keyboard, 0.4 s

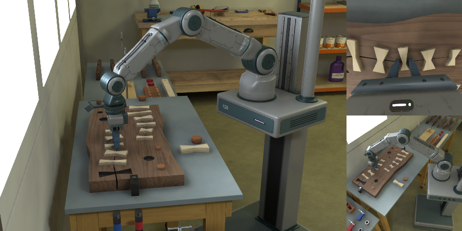R -205 669 1443, 1 100 1, -24 -1 97, 27. Base. Camera 723, 0 36 93, 100 0 0

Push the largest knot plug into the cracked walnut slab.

> d10 r19 w4 z20
